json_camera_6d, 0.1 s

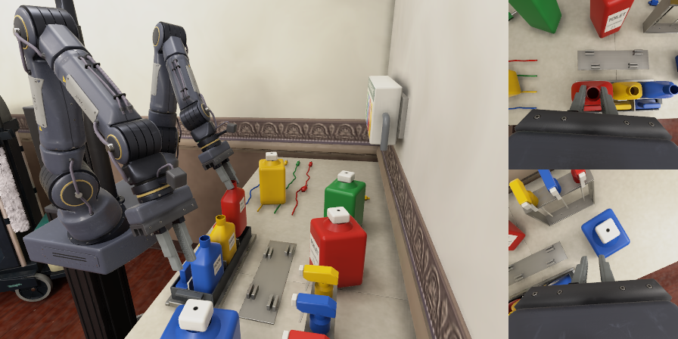R -128 160 558, 34 93 11, -60 31 -74, 20. L -66 41 937, 47 87 14, -38 34 -86, 26. Base. Camera 593, -4 -93 -35
{"right": {"position": [-0.128, 0.160, 0.558], "rotation": [0.725, -0.184, -0.664, -0.599, 0.308, -0.739], "gripper": 0.020}, "left": {"position": [-0.066, 0.041, 0.937], "rotation": [0.795, -0.354, -0.493, -0.381, 0.341, -0.859], "gripper": 0.026}, "base": [0.000, 0.000, 0.000]}

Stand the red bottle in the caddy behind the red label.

{"right": {"position": [-0.128, 0.160, 0.558], "rotation": [0.725, -0.184, -0.663, -0.599, 0.306, -0.740], "gripper": 0.020}, "left": {"position": [-0.066, 0.045, 0.938], "rotation": [0.794, -0.357, -0.491, -0.380, 0.339, -0.861], "gripper": 0.018}, "base": [0.000, 0.000, 0.000]}
